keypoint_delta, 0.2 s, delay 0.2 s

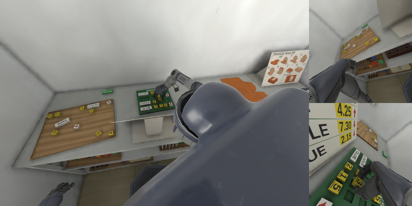R 44 652 555, -1 100 0, -98 -1 -20, 21, tips 16 30 124, 24 66 125, 7 65 125, -11 43 56, -22 42 51. L -326 552 -59, 0 100 0, 46 0 -89, 96, tips 15 12 123, 21 -106 124, 4 -106 125, -13 -107 122, -28 -104 102. Base. Head -47 52. Camera 705, 0 79 61, 100 0 0

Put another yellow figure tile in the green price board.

R500511500487500497516500503t502520493i499491497m499489496r500500500l500500500 L500500500500500500500499500 B500500500 E500500
